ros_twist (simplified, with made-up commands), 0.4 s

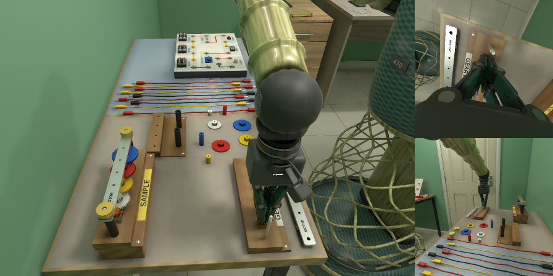R 654 289 66, 0 1 -100, 99 -13 0, 2. Camera 817 576 499, -14 -75 -65, -98 18 1

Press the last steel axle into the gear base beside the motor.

twist: {linear: {x: -0.001, y: -0.001, z: -0.001}, angular: {x: 0.00, y: 0.00, z: 0.00}}
gripper: {position: 0.017}
